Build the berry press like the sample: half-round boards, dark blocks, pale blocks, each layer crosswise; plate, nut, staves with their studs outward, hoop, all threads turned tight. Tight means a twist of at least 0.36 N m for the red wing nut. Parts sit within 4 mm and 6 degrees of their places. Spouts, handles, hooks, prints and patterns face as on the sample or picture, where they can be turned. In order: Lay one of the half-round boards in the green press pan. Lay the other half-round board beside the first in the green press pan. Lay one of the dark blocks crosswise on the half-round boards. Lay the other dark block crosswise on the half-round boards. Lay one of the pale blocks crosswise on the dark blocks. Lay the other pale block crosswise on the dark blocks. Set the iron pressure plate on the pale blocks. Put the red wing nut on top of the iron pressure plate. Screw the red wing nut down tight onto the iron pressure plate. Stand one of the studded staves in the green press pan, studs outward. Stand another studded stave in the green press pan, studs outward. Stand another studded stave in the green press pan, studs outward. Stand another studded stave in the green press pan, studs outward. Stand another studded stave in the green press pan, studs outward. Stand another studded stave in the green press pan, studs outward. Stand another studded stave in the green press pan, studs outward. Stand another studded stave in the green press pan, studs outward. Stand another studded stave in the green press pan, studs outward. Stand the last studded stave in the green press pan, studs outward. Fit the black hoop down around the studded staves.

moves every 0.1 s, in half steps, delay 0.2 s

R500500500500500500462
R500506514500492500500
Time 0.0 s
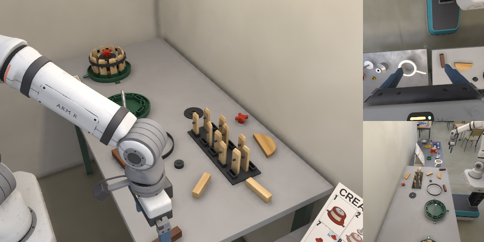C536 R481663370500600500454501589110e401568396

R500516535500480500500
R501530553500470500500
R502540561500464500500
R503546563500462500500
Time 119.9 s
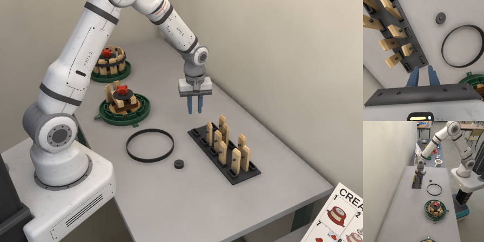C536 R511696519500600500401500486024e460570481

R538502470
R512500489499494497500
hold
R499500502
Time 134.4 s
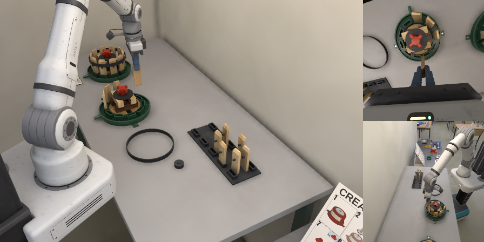C536 R450682581501600500474500596009e429573506

R470554521502540501500
R487566508502536501500
R496562502502532501500
R500540500500520500500
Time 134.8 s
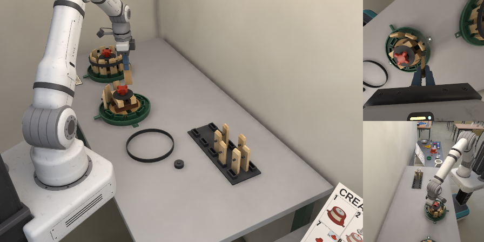C536 R440687589501600500501500600009e425578513

hold
R500500500
hold
R500502500
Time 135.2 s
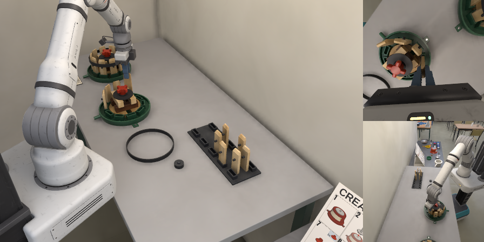C536 R439696589500600500517500599009e425582516

R498514499
R496526500502500501500
R496534500
R500534500
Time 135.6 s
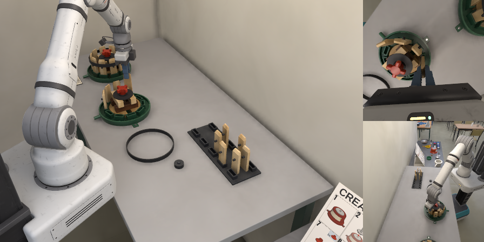C536 R439696589500600500516500599009e425583517

R498526499
R498518499500500500510
R498508499500500500509
R498506499
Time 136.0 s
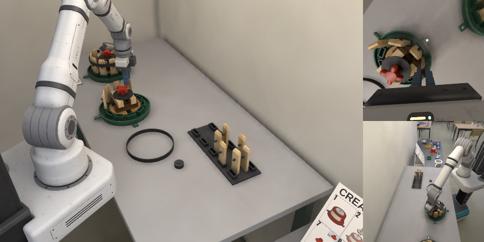C536 R439704589500600501516499599009e426586519

hold
hold
hold
hold
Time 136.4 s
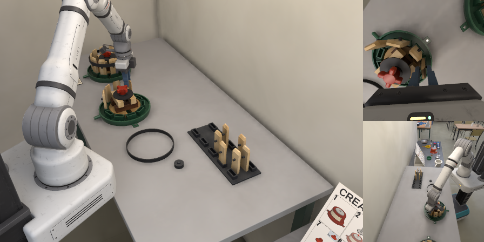C536 R439705589500600501516499599018e426586520

hold
R500494500
R500466500
R505440496500496500506
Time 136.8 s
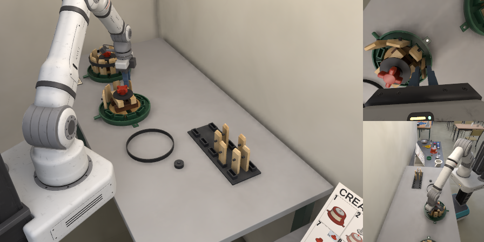C536 R439705589500600501516499599018e426586520

R521444478500484500500
R542466458500470500500
R554486447500462500500
R556494443500460500500
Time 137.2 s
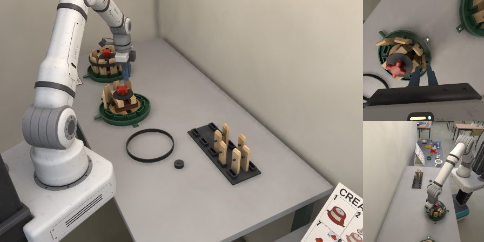C536 R440696588500600501512499599019e426581515

R554498442498460499500
R556500443498460499500
R556500443498460499500
R556500443500460500500
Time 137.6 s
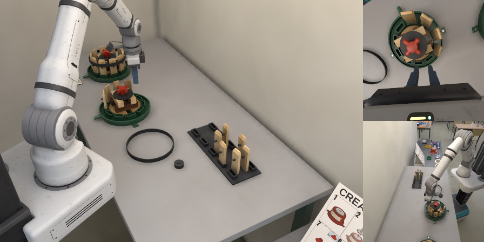C536 R450695578500600501488499599024e431576509

R556500443500460500500
R556500443500460500500
R556500443498460499500
R556500443498460499500
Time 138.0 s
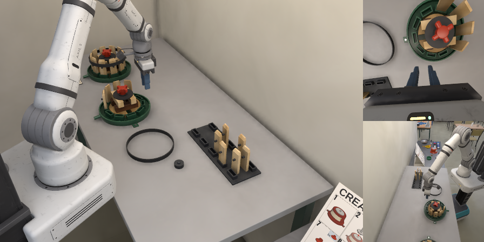C536 R461695566500600501461499592024e437573503

R556502443500460500500
R556500443500460500500
R556500443500460500500
R556500443498460499500
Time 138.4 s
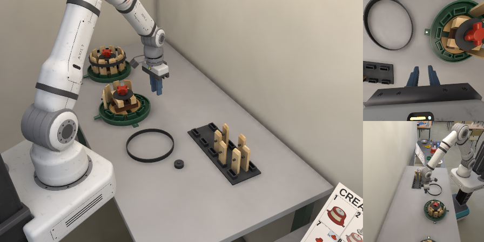C536 R474695553500600501434499575024e442570497

R556502443498460499500
R556502443500460500500
R556500443500460500500
R556500443501460498500
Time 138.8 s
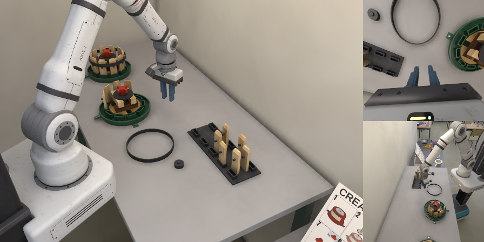C536 R485695542500600500416500554024e448569491

R556500443499460497500
R554500442498460499500
R556500443500460500500
R556502443500460500500
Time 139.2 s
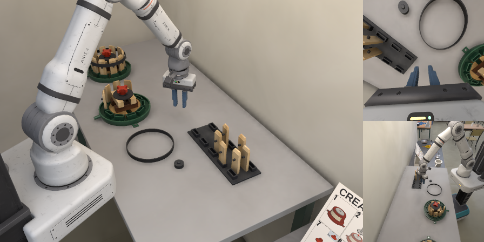C536 R497696530500600501404500528024e454568486

R556502443500460500500
R556500443498460499500
R556500443499460497500
R556500443501460498500
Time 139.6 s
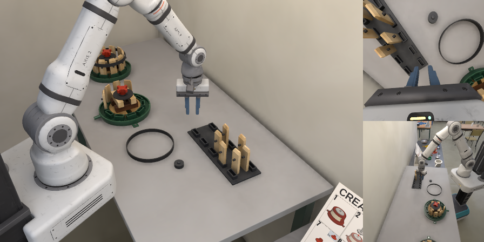C536 R508696519500600500400500500024e459569480

R556502443500460500500
R556502443500460500500
R551502447498462499500
R545500453498468499500
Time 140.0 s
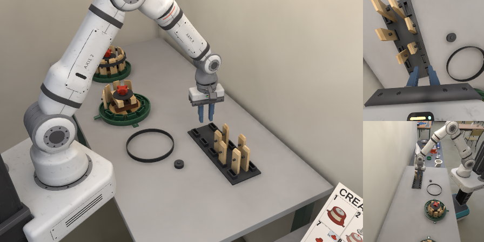C536 R520696507500600501404500472024e465570474

R528500471500480500500
R512500489500492500500
hold
hold
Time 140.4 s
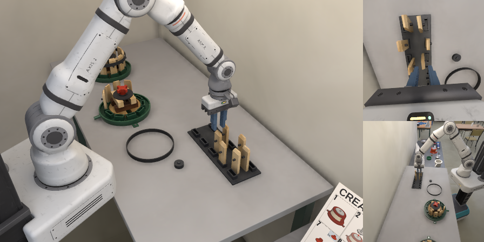C536 R528696498500600500412500452024e470572470

R497522501
R497542501
R497550501
R500540500
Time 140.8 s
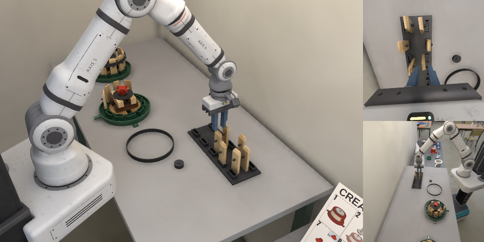C536 R529697498500600500413500451024e471572470

R500522500
R500508500
hold
R498500499500498500477
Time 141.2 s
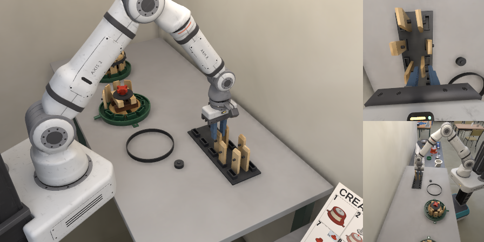C536 R528706498500600500413500451024e475577472

hold
R500500500
hold
hold
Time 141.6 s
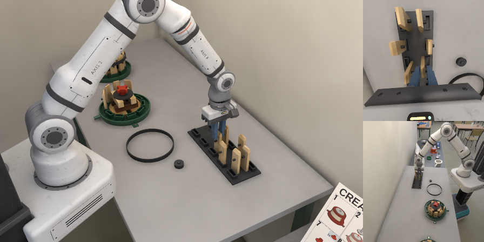C536 R528706498500600500413500450012e475577472

hold
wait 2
R500472500
R495446504
R464440519501498498500
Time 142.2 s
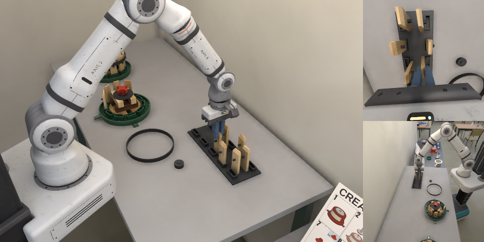C536 R528706498500600500413500450009e475577472

R427454539500496500500
R404466552500494500500
R399474556500492500500
R396482557500492500500
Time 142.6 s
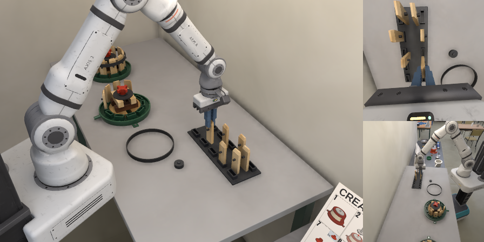C536 R519695503501600500414501449009e466570472

R395484556501492503500
R394484557501494503500
R395482556502494501500
R396484557500492500500
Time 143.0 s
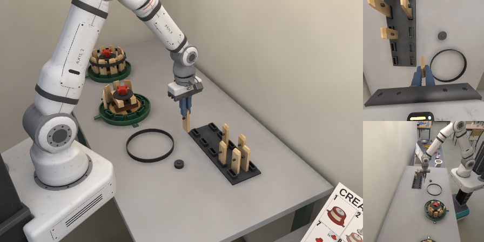C536 R498691514501600500417500444009e453563475

R395484559499492502500
R395484559499492502500
R395482556502492501500
R395482556502492501500
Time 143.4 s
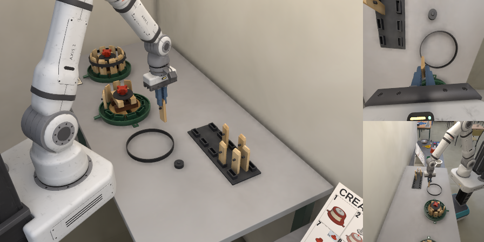C536 R477688526501600500420500440009e441560479

R395484559502494501500
R395486559501492503500
R395486559501492503500
R395488559499492502500
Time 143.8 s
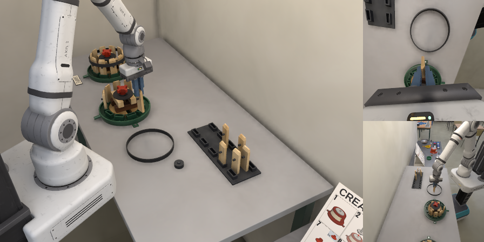C536 R455685538501600500423501436009e430558481

R395496559500494500500
R398516558500494500500
R407538552501494503500
R435558539501494503500
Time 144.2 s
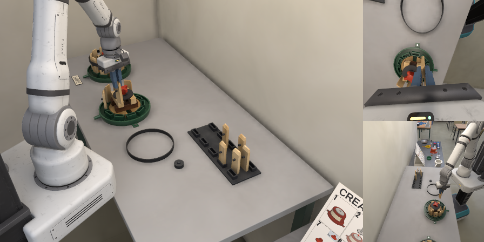C536 R434683549501600500427501432009e421558485

R461568523
R485548509
hold
hold
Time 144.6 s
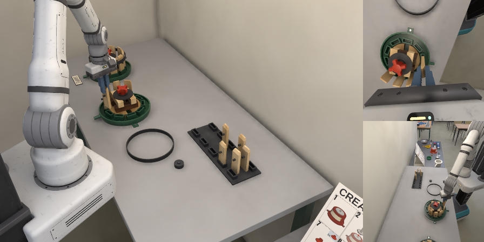C536 R422695556500600500429500430009e416564497

hold
R504516500
R506532502
R506540502
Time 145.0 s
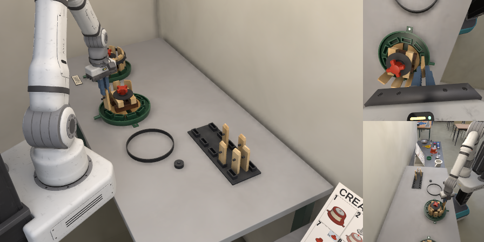C536 R422696556500600500429500430009e416565498

R503534499
R501526498
R501516498500500500510
R500510500497500501509
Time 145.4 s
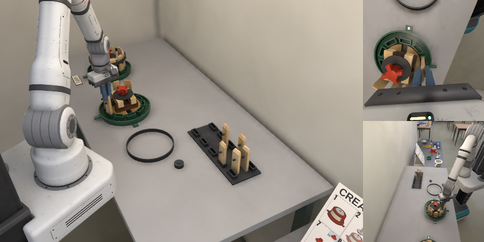C536 R422703556499600500429500430009e417569503

hold
R500502500
hold
hold
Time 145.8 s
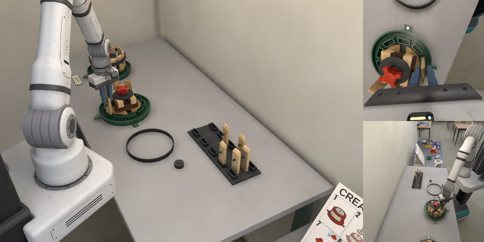C536 R422705556499600499429499430018e417570505

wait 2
R501468498
R507440497501500498506
R540442483503504499500
R575468465500508500500
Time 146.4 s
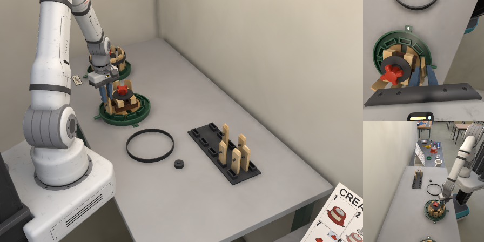C536 R422703557499600499429499430018e417569504

R601488458499510502500
R606494454500510500500
R604498453501510498500
R604500453499510497500
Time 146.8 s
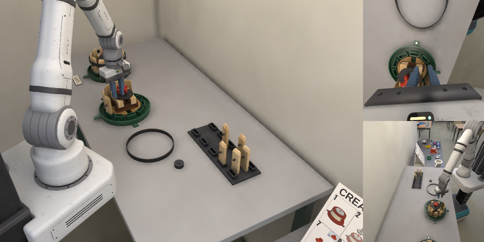C536 R438695550499600500425499434024e423564495

R606502454498510499500
R606502454500510500500
R604502453500510500500
R603502455499510497500
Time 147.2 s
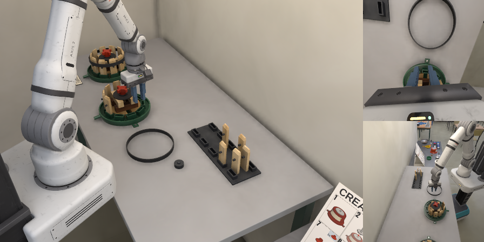C536 R459695540499600500421499439024e433563490

R603502455499510497500
R606502454499510497500
R606500454500510500500
R606502454500510500500
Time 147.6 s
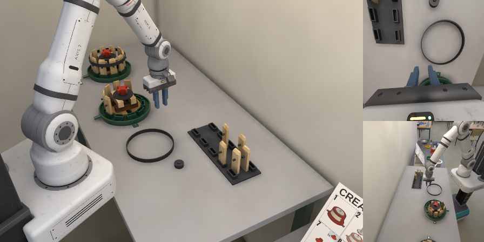C536 R480696531500600500417500445024e444564486

R603502455501510498500
R603502455499510497500
R606500454499512497500
R606502454498512499500
